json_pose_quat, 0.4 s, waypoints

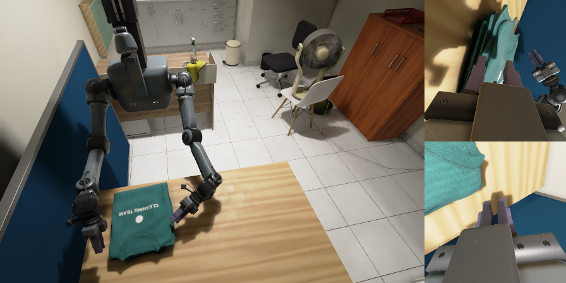R 827 -190 914, 58 2 -81, 81 4 58, 13. L 736 117 855, 44 -80 -41, 20 -36 91, 33. Base. Camera 1136 218 1838, -66 12 -75, 17 98 1
{"right": {"position": [0.827, -0.190, 0.914], "rotation": [0.213, 0.658, 0.688, 0.220], "gripper": 0.013}, "left": {"position": [0.736, 0.117, 0.855], "rotation": [0.527, 0.812, 0.209, 0.136], "gripper": 0.033}, "base": [0.000, 0.000, 0.000]}

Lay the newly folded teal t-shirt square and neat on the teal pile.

{"left": {"position": [0.738, 0.107, 0.849], "rotation": [0.526, 0.813, 0.209, 0.136]}, "base": [0.000, 0.000, -0.001]}
